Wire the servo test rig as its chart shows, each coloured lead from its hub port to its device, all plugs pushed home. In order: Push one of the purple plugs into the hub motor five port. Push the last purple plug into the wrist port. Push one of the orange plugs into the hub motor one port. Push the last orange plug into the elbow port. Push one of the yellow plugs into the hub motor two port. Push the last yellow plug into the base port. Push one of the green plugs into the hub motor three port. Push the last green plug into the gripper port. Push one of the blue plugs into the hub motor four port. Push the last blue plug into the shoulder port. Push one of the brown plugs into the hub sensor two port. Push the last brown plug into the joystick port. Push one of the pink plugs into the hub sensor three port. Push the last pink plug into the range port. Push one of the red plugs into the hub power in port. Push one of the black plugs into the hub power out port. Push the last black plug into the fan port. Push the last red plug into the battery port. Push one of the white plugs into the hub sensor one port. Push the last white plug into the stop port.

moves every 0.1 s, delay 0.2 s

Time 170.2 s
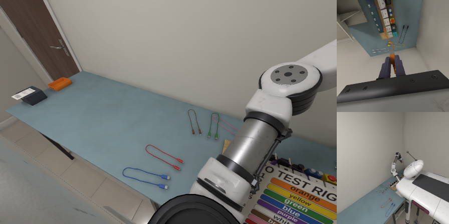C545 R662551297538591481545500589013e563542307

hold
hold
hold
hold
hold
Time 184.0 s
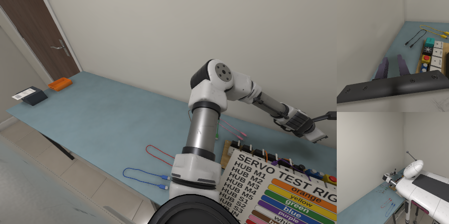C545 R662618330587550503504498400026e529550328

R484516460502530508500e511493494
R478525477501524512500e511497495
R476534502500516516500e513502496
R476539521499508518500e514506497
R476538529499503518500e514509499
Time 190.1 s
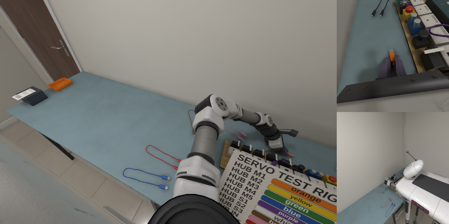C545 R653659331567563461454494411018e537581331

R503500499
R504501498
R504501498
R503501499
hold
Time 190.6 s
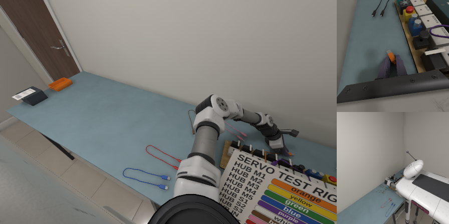C545 R654659330567563461454494411018e538581331

hold
R500500499500500500491
R500500499500500500491
R500500500500500501491
hold
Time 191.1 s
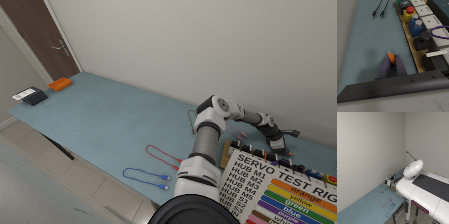C545 R655659330567563461454494411018e539581331

R500500500500500500500
R500501500500500500493
R500501500500500500493
R500501500500500500493
hold
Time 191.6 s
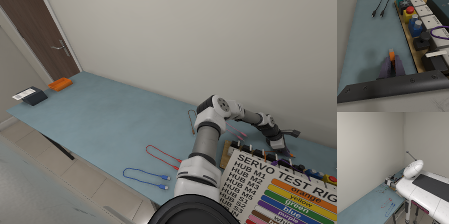C545 R655659330566564461454493411013e539581330

hold
hold
hold
hold
hold
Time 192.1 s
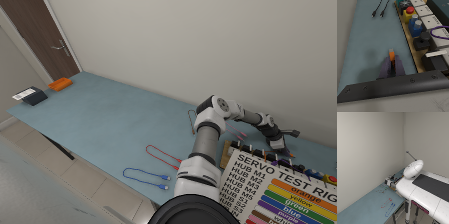C545 R655659330567563461454494411013e539581331

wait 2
R500496500
R500491500
R500482501501499501500
R499474502501497502500e498470499
R496467504503492505500
R492464506505487509500
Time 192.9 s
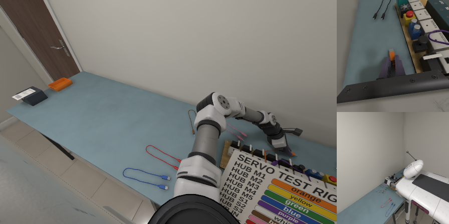C545 R655655330567564462455494411013e538578331

R487464509507480514500e507423479
R483467510507475518500e515420467
R483473509505475519500e519433463
R485479506502477517500e515455470
R485484504500479517500e504478485
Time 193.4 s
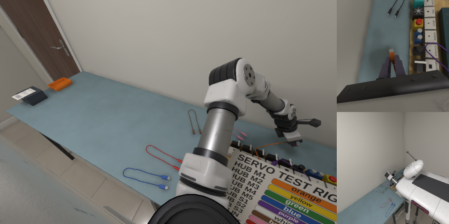C545 R649638334558580488485496401013e540546323

R482484503498475519500e499491495
R478481503496470522500e501497498
R475482499493467524500e505503500
R473485495491467525500e507513504
R470491491487469525500e505524511
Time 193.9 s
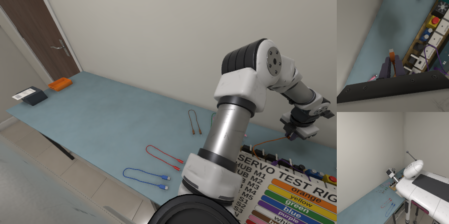C545 R640629335530595505529496405013e543534315

R467496488484470525500e502534517
R464503484480472523500e499540521
R464508481477474522500e498539518
R466514480476478520500
R470518479476482517500
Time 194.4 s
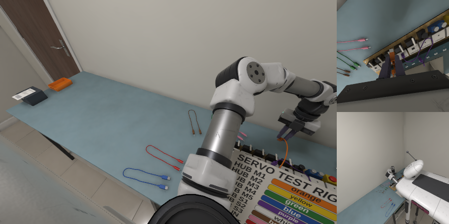C545 R624626330490598485574498433013e544545321

R475523481477487514500
R481524484480491510500
R487522488485495507500
R492518492490497504500
R496512495
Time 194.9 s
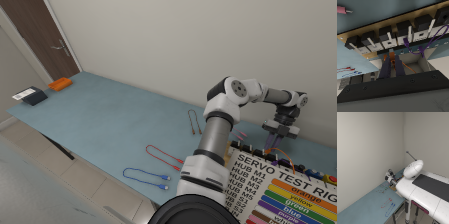C545 R611636322475581447589498454013e543561327

R498507498
R500504500500500500500
hold
hold
hold
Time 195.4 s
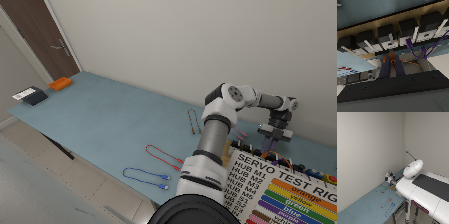C545 R610641320474577442590497456013e543568328

hold
hold
R499504500500501500500
R499509500499501501500
R500510500499501501500
R500507500
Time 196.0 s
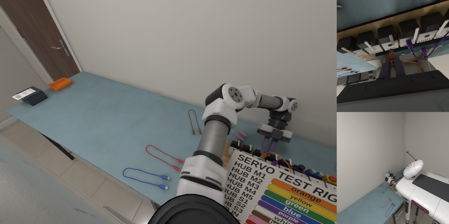C545 R609641320473577442589497455013e544568328

R500505500
R500504500
R500504500
R500504500
hold
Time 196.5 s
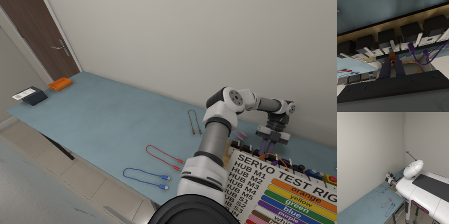C545 R610645320472576441589497455013e545571328

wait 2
R500503500
R500506500
R500508500501500500500
R500509500
R500509500501500499500
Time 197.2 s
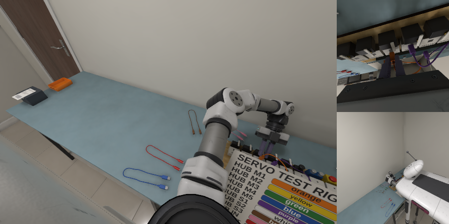C545 R610646320472576441589497455013e545572328

R500511500501500499500
R500513500
R500512500
R500511500
hold
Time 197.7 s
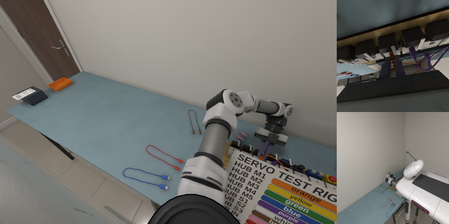C545 R610648320473576441589497454013e546573328

R500507500
R500502500501500500500
R500500500
R500499500
R500502500500500500500
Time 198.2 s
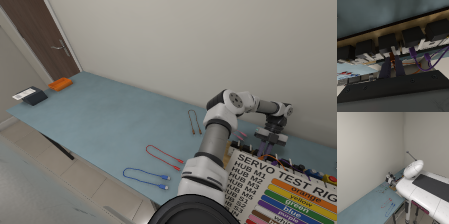C545 R610648320472576441589497454013e546573328

R500505500
R500503500
R500501500500500500510
R500501500500500500509
hold
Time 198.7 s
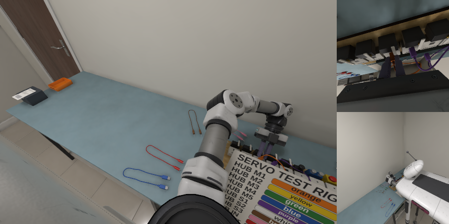C545 R610648320472576441589497454013e546573328

hold
hold
hold
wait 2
R501497501
R501493503
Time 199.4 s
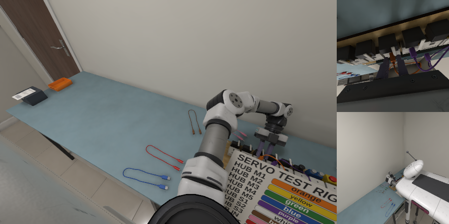C545 R610648320472576441589497454022e546573327

R503485507
R505477509501500500500
R506469511502503499500
R506465511503507497504
R506467510506514494500
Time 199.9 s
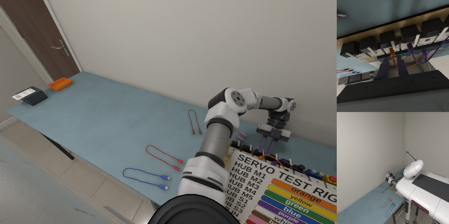C545 R611641323472577442589497454022e546571327

R506471508509520491500
R506478505513526488500e498467494
R506483504514531486500e493465494
R506487503514534485500
R505489502511536486500
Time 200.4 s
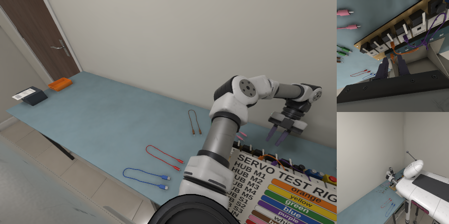C545 R614627327469588464569495428026e547559324

R504492500507537487500e486487502
R504494498504538489500e482500507
R503496496501538490500e484503508
R502497495498539492500
R501498494497540492500
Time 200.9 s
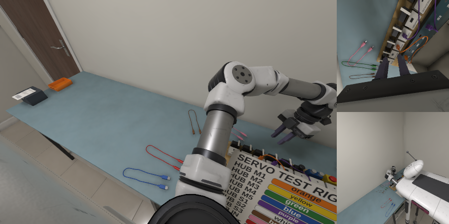C545 R616623327479598494511497401026e541549324

R501498494497540492500
R501498494498540492500
R502498493497540493500
R502499493496540494500
R502500493495540495500
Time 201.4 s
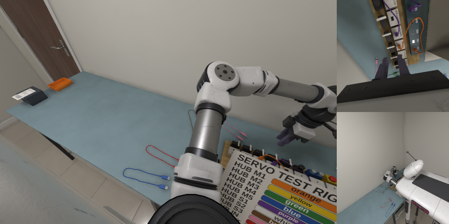C545 R617621324492600501445496417026e533551327

R501502493493540496500
R501503492491540498500
R500504493490539500500
R500505492489539501500e509515501
R499506493489539501500e513510499
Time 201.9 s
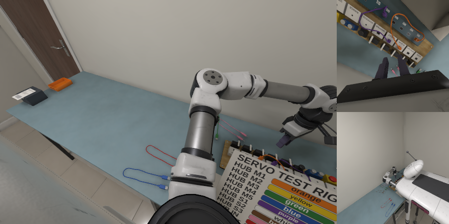C545 R618622321498600492404496472026e529557331

R499505493489540501500
R499505493489540501500
R499505493489539502500
R499504495491535502500
R499503496492529501500
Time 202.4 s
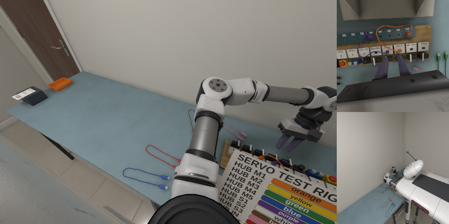C545 R617624317486597479408495540026e535564330

R499502497495521500500
R500502498497513500500
R500501499499507501500
R500500500499503501500
R500500500
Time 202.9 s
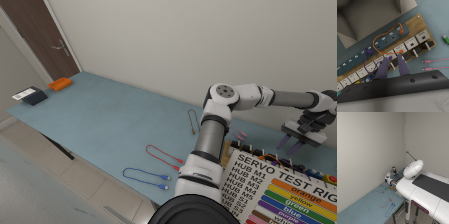C545 R617625316476594477431500572026e541568329

hold
hold
B500499500
B500497500
B500493500
B500489500
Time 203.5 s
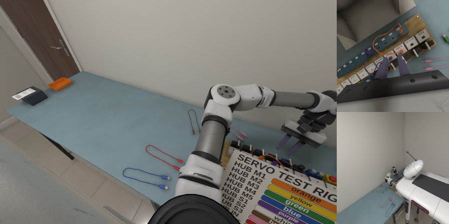C545 R617625316475594476432500573026e542569329

B500485500
B500481500
B500477501
B499474501
B499471501
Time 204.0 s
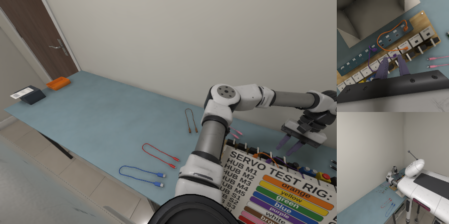C545 R617625316475594476432500573026e541569329

B500468500
B500465500
B500463500
B499460501
B500458501
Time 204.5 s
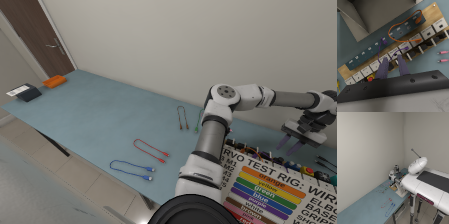C545 R617625316475594476432500573026e540569329

B500456501
B500454500
B499453500
B499452500
B500452501
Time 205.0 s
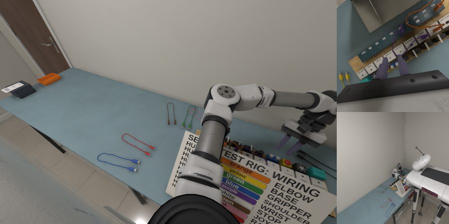C545 R617625316475594476432500573026e540569330

B500451501
B500451501
B499452501
B499453501
B499454500
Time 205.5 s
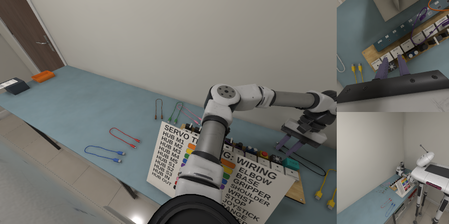C545 R617625316475594477432500573026e539569330

B500454500
B500456500
B500458501
B500460501
B500463501
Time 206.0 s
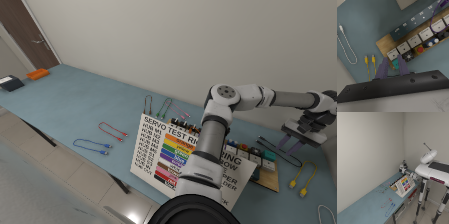C545 R617625316475594477432500573026e540569330

B500465500
B499468500
B499471500
B500475501
B500478500
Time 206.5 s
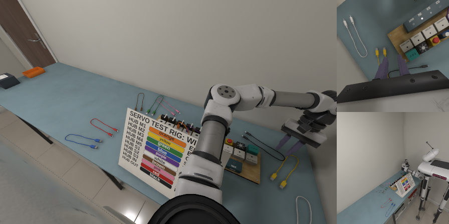C545 R617625316475594477432500573026e540569329

B500482500
B500486500
B500490501
B500493500
hold
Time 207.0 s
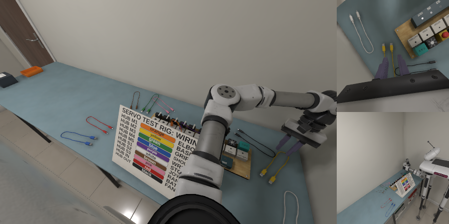C545 R617625316475594477432500573026e541569329

hold
hold
hold
hold
hold
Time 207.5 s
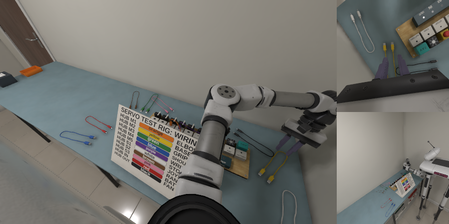C545 R617625316475594476432500573026e542569329

R500501500
R499506498498501502500
R498514495496503506500e511500495
R497524491493504509500e519501492
R495530490492505512500e524500488
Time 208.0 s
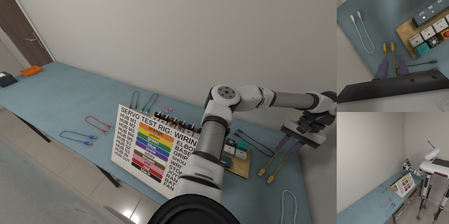C545 R617627315473593475433500574026e542569329

R493534490490505513500e529504486
R494533492490505513500e531505483
R495529495490504512500e531505481
R497525497492503510500e530505480
R499519501494502508500e529503479
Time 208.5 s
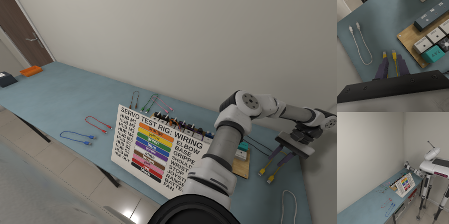C545 R614642311452580465439499579026e554570322

R501514502496501505500e525503482
R503508503497501503500e517502485
R503504503e512501490
Re506500495
hold
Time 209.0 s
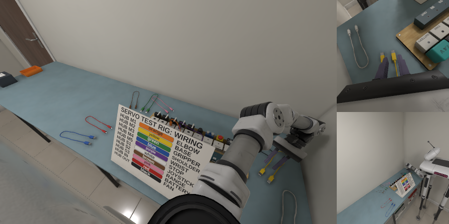C545 R614650311443571459442500581026e567573313

R500501500
hold
hold
R498503498
R496507497
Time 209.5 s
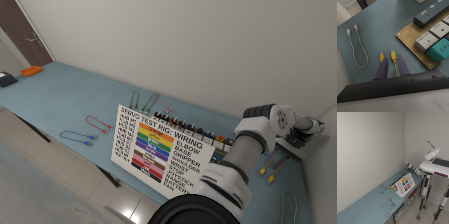C545 R614651311443571459442500581026e569573312

R493514495e491509508
R491518493499500500500e489513510
R491519493e490516510
R493515495e493510506
R495510497e496507504
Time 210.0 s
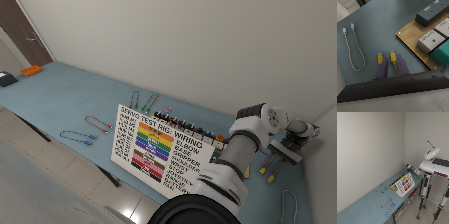C545 R611656309443571459442500581026e566576314

R498505499
hold
R500501500
hold
R500500500500500500474
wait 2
